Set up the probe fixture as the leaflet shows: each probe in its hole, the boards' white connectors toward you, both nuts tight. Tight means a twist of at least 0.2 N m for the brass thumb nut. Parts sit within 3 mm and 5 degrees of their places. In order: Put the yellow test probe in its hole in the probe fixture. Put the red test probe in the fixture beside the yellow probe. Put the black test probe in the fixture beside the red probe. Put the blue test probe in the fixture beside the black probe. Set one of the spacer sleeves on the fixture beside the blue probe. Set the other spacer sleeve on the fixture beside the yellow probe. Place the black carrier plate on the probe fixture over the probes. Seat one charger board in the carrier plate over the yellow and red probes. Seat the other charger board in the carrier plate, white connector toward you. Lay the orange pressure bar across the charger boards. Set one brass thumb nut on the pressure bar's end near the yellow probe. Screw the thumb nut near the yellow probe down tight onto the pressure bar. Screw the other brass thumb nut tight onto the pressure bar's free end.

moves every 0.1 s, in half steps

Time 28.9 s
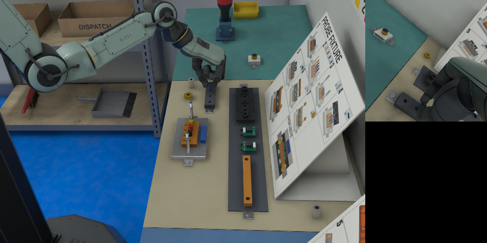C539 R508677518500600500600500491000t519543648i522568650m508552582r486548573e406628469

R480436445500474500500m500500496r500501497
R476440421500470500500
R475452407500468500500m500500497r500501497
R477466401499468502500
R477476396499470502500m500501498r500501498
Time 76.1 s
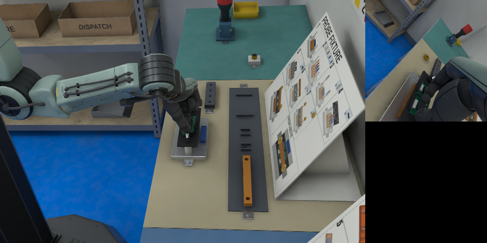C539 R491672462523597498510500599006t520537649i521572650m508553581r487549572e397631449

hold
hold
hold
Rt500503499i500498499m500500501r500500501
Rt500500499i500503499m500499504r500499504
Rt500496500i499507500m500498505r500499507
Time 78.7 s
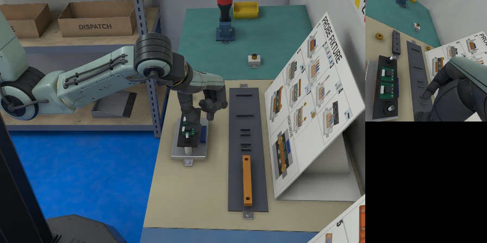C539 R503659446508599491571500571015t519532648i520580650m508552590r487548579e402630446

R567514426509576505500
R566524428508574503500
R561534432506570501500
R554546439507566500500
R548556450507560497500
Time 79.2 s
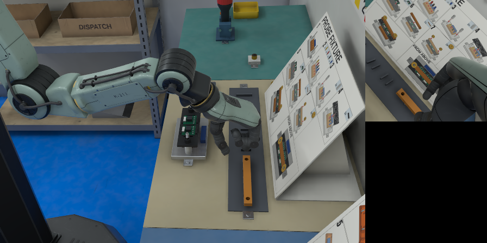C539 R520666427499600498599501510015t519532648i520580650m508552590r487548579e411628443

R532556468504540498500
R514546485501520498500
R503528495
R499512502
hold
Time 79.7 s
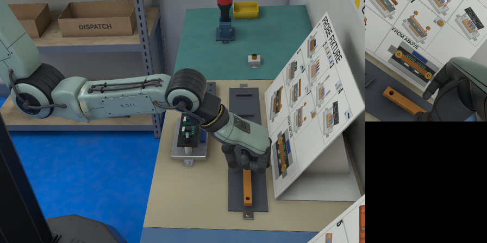C539 R525676423500600501600500490015t519532648i520580650m508552590r487548579e412627443

hold
R500520500
R500538500
R500540500
R500532500498500499500
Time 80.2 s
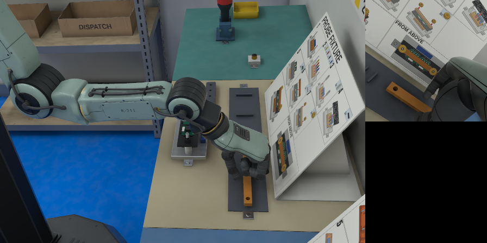C539 R525682423500600500600500490015t519532648i520580650m508552590r487548579e411628443

R499518502
R499506502
hold
hold
Rt500503500i500497500
Rt500504500i500496500
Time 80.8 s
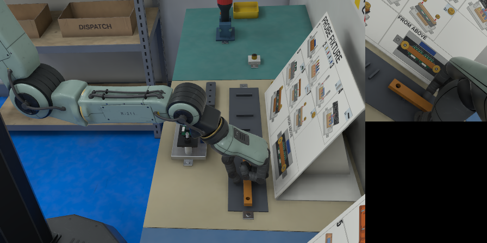C539 R525685423500600500600500490013t519534648i520579650m508552590r487548579e411628444

Rt500504500i500495500
Rt500504500i501495500
Rt500503500i501495500
Rt500504500i501495500
Rt500504500i500498500
Rt500502499i500497499m500500499
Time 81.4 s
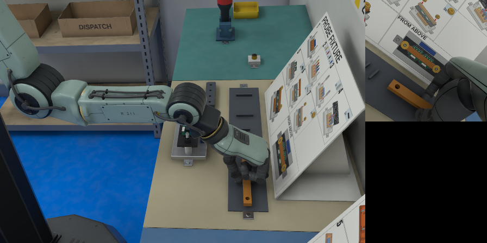C539 R525685423500600500600500490005t520538649i521573651m508552590r487548579e411628444

Rt501507497i501492497m500500497r500500497
Rt501512496i502487495m500499496r500500496
R500488500t501513496m500500496
R496464502m500500496r500500497
R485444517i502489497m500500496r500500497
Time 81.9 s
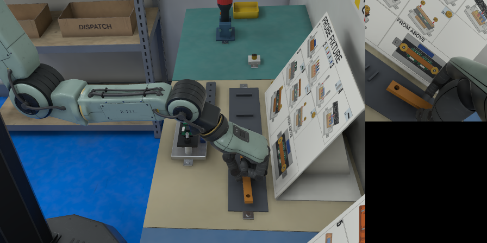C539 R524681423500600500600500490003t519539648i521571649m508552585r487548575e411628444

R470430538m500500496r500500497
R457428554m500500496r500501497
R453430565t502512497m500500496r500501497
R458444561
R470460545m500500497r500501497
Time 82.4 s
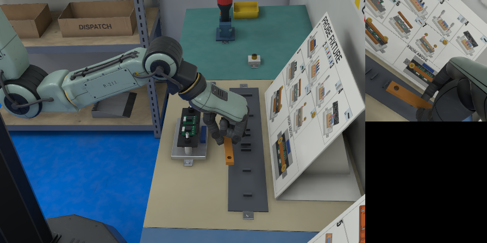C539 R514663437501600499600499490003t519540648i522571650m508552579r487549571e401631448

R481476526
R494490510m500501498r500501498
hold
Rm500501499r500501499
hold
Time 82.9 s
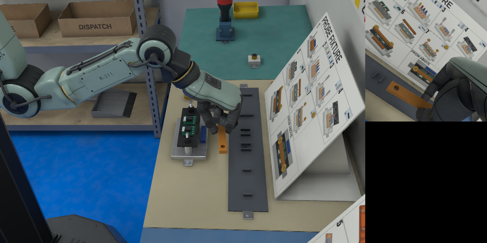C539 R512660440500600500600500490004t519540648i522571650m508553576r487551568e400631449

R500504500
R500516500e500516500
R500532500e500534500
R500546500e500542500
R500550500e497542501
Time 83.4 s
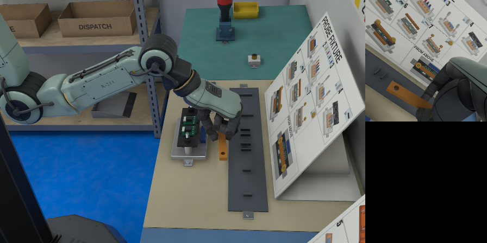C539 R512667440500600500600500490004t519540648i522571650m508554576r487551567e400637449

R500546500e497542501
R500540500e500542500
R500540500e500542500
R500534500e503540499
R500522500e504534500
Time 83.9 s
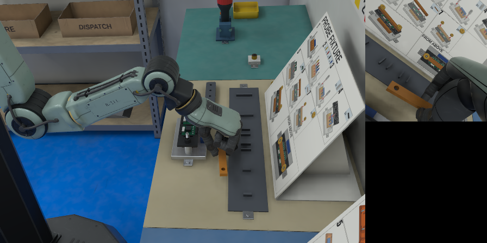C539 R512679440500600500600500490004t519540648i522571650m508554576r487551567e400648449

hold
hold
hold
hold
Rt503512497
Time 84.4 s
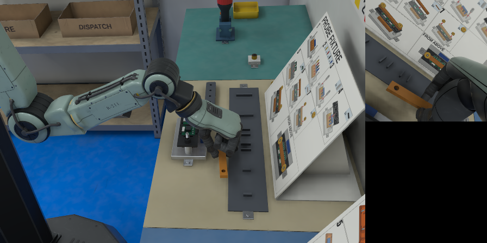C539 R512679440500600500600500490004t519540648i522571650m508554576r487551567e401650449

R496494507
R489482521502500501500
R477468540
R465456556
R454450566
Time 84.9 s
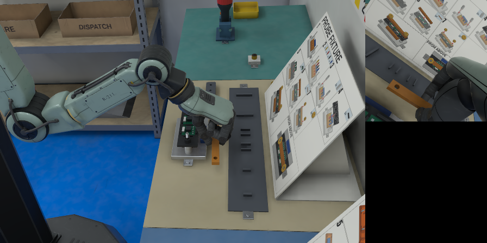C539 R507673448500600500600500490004t520540648i522571650m508554576r487551567e398651451

R446448568
R445456567
R446470565
R457490551
R476516527
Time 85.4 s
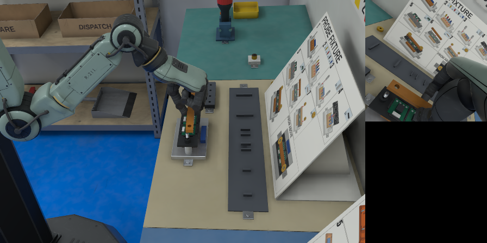C539 R493663465500600500600500490004t520540648i522571650m508554576r487551567e390652453

R492526509
hold
hold
hold
R501502498498502499500
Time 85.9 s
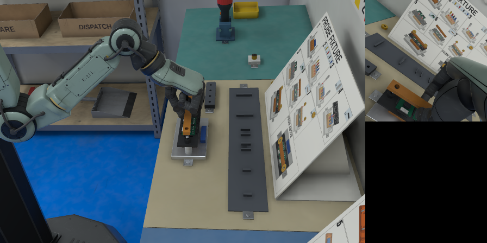C539 R492667466500600500600500490004t520540648i522571650m508554576r487551567e388652453

R504504498498506496500
R503506499498504496500
R500510500
R497514501
R499516502
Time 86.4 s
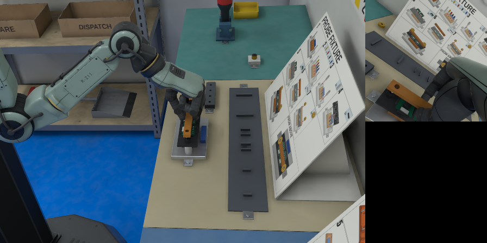C539 R492669466502600499599498488004t520540648i522571650m508554576r487551567e386652453

R500518500
R500518500
R500512500
hold
hold
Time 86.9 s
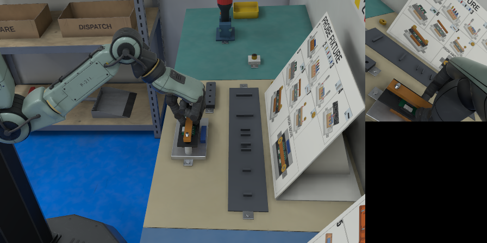C539 R492672466502600499599498488005t520539648i522572650m508554576r487551567e384652453

Rt501506498i501494498
R500500500t500499500i500499500
Ri500501500
hold
Rt500499500i500501500
Ri500501500
Rt500495500i499505500m500500501r500500501
R500496500t500491500i498510499m500501504r500498506
R502478504i498509500m500499505r500499506
R509460512497496501500t500496500i499505500m500499509r500499506
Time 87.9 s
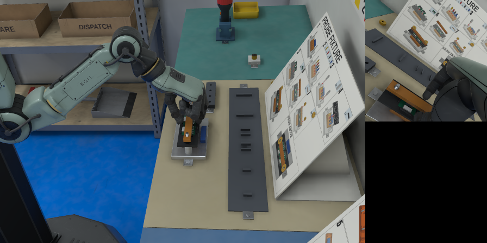C539 R492670466502600499599498488019t520530648i520582650m508554580r487550572e385652453

R532458536490488501500m500499506r500499506
R555466560487482502500m500501505r500499505
R569478575487482502500m500500503r500499504
R573488580487484502500m500500503
R571494579488484500500
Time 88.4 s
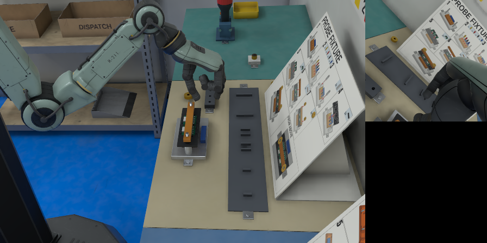C539 R507663482501599488600499502020t520529648i520583650m508553587r487549579e405649460

R571496579489484498500m500500502
R572500577489484498500
R574502579489484498500
R574506579491484499500
R573510576490484496500
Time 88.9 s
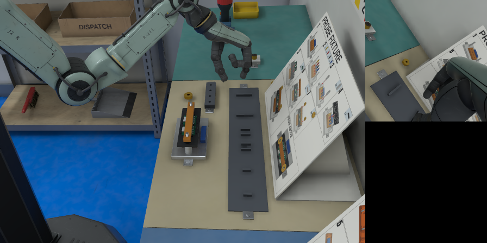C539 R527663503503597477599501517019t520529648i520583650m508553589r487548579e424640473

R574514574491484495500
R572518573490484496500
R569520564489482495500
R565524559490482494500
R557532549491482492500
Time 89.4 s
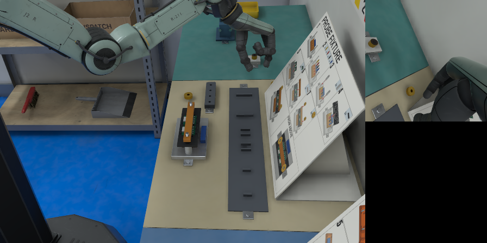C539 R546668522510594467595501532019t520529648i520583650m508553589r487548579e440626485

R551538539491482492500
R544542527490482494500
R531542510493486496500
R517538496498492496500
R508524491
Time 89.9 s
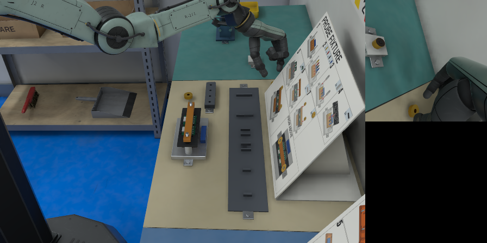C539 R557678528517591461590502544019t520529648i520583650m508553589r487548579e447617490

hold
hold
R499504497
R503518492
R505532484
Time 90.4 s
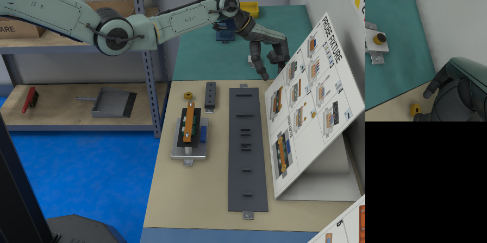C539 R557680527518591462590500544019t520529648i520583650m508553589r487548579e447617489

R506534483
R506528487
R501516494
hold
hold
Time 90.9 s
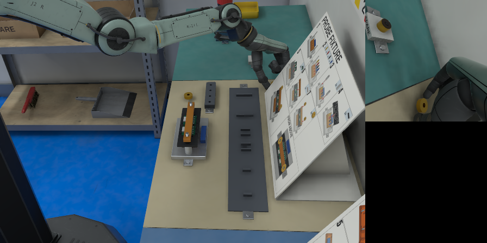C539 R558686524519591462590500544019t520529648i520583650m508553589r487548579e448617488

hold
Rt500501500i500498500
Rt500504500i501495500
hold
Rt500504500i501494500
Rt500503500i501494500
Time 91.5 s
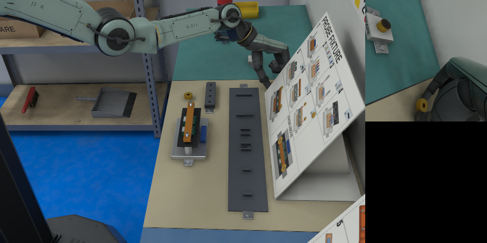C539 R558686524519591462590500544013t520534648i520580650m508553589r487548579e448617488

Rt499503500i500494500
Rt500503500i501493499
Rt500503500i501495499
Rt500504499i501493498
Rt501509498i502488497m500500496r500500497
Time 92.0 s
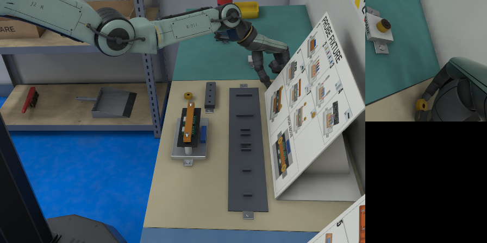C539 R558686524519591462590500544010t519535649i521576650m508553589r487548579e448617488

R498500499t502514496i503484495r500500496
R493482500m500500496
R485464502i502487496m500500496r500500497
R469456497t501511497i501489497m500500496r500500497
R455458489t501513497i501487497m500500496r500500497
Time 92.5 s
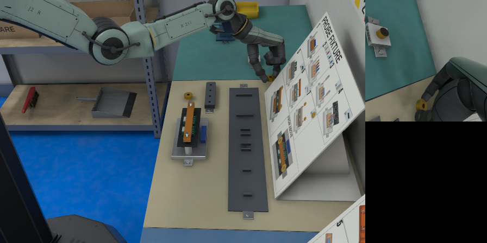C539 R553679524519591462590500544009t520536648i521575650m508553582r487549573e443622487

R444464480500498500500t502514496i502486496m500500496r500501497
R440468472t502515496i502485495m500500496r500501497
R436470467r500501497
R429470463m500501497r500501497
R421470456
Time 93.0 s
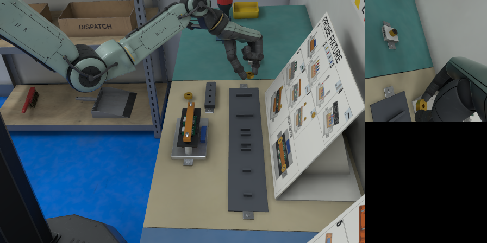C539 R535670515520591463589499546009t520536648i521574650m509554577r487550569e428636479

R417472451499500502500
R413472446r500502499
R411474443498498503500
R410476440
R413480439
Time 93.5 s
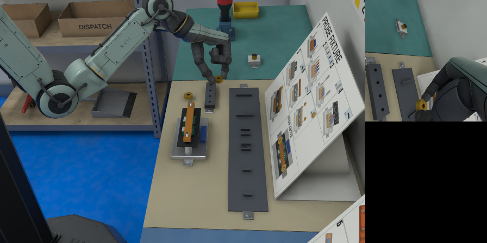C539 R511662500521591464588499547009t520536648i521574650m509554576r487552567e409647468

R414484437497500501500
R419492433497498501500
R426502430498498503500
R449516445
R478530467499500502500
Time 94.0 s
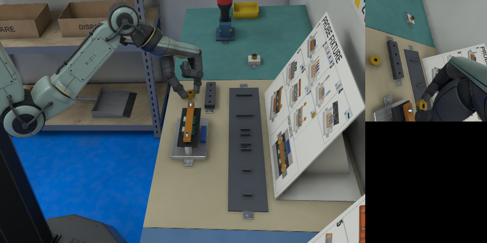C539 R493663484521591464587499549009t520536648i521574650m509554576r487552567e390652457

R494526487i502487496
R499512497t502510498i501491498m500500499
Rt502509498i501493498
Rt502507498i501494498
Ri501493498m500500501r500499500
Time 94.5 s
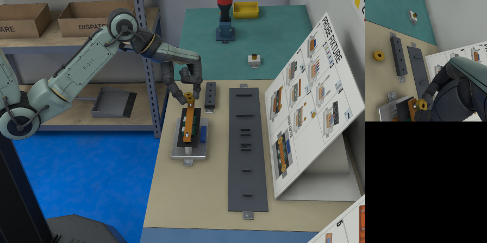C539 R493665483521591463587500549010t520536648i521575650m509554575r487552567e388652455

R503500499
Rr500499501
R503504499
R501508498
R500508500500514500500
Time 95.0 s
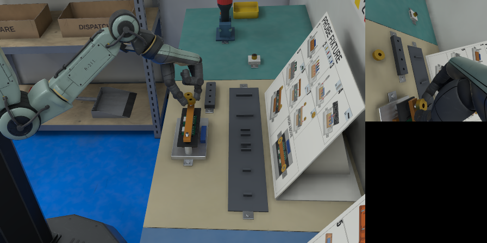C539 R494667483520591463588500548010t521536648i521576650m509554576r487551568e388652455

R503504502500534500500
R506500501500550500500
R506500501498556499500t501508498i501491498
R504500500498542499500t501510498i502490498
Rt501511497i502489497r500501499
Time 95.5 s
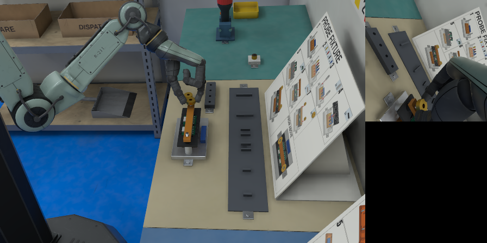C539 R494667483505591458600499510010t520535648i521574650m509554576r487551568e395651461

Rt502512497m500500499
R498500499500500500500t501508498i500494498
hold
Rt501507499i500494499m500500501
R501500498t501503500i501497500m500500501
Rt501500500i501500500m500500501
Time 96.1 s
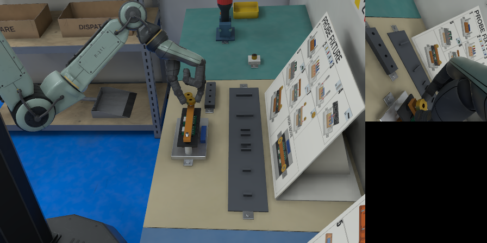C539 R494667483505591458600499509011t520535649i521575651m509554576r487552567e395651461

Rt500499500m500500499
Ri500501499m500500499
Rt500499500
Rt500498500i499502500
Rt500496499i499504500
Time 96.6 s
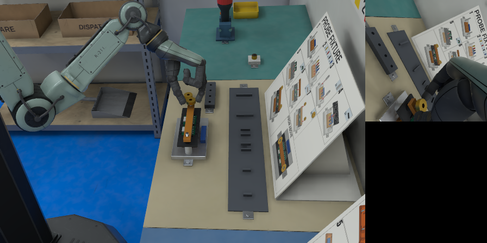C539 R494667483505591458600499509014t520532649i521577650m509554575r487552567e395651461

hold
Rt500498500i500504500m500499506r500498505
Rt500500501i500502500m500499507r500497508
R500488504502496501500m499501508r500497508
R499472509505490503500t499501500i499500500m499500507r500499506
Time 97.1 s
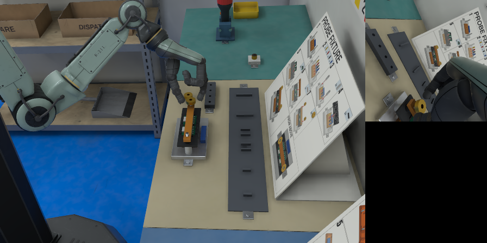C539 R494665484505591459599500512018t520530649i521582650m508553583r487549576e396651461

R500470504513480506500m499499506r500499504
R501480494521468511500m500499505r500500503
R502486485525462513500r500500502
R503488483526462511500
R503488483526462511500
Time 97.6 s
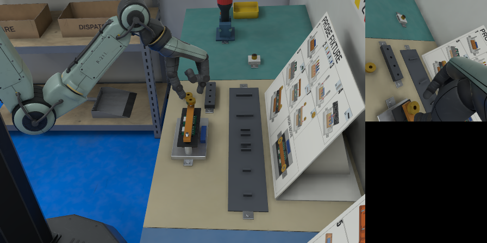C539 R494660482505598480590504542017t519531648i520582650m508552589r487549579e398651458

R504490486526462511500
R504490486526462511500
R504490486524464510500
R505492489516476508500
hold
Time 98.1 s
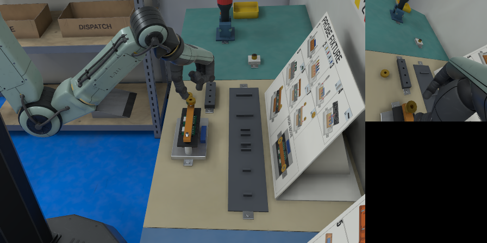C539 R495658480500600500574500567017t519531648i520582650m508552589r487549579e405649453

R500500500502498501500
hold
hold
hold
Rt500497501i500504501m500500503
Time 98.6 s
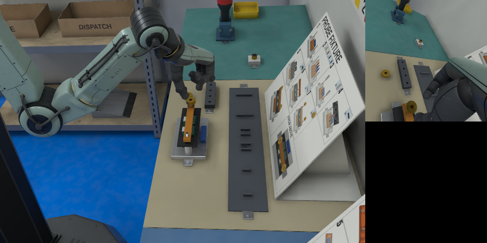C539 R495658480500600500574500568017t519531648i520582650m508552589r487549579e406649453

Rt500487502i502516502m499499516
Rt500472502i504528502m498518543
Rt501467500i508535499m498553555
Rt501469497i506524498m499570541
Ri507515497m502548517
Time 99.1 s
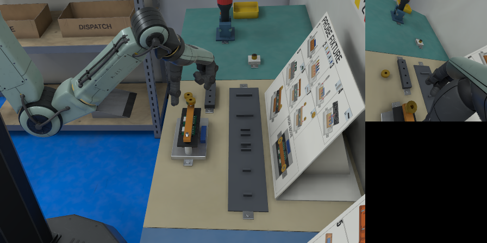C539 R495658480500600500574500568104t520492649i527621651m506609650r487549579e406649453

Rm502527501
Rm502510499
Rt499500500i501500500m501500500
Rt500504501i500496500m500492500
R501502498t500507501i500493500m500488500
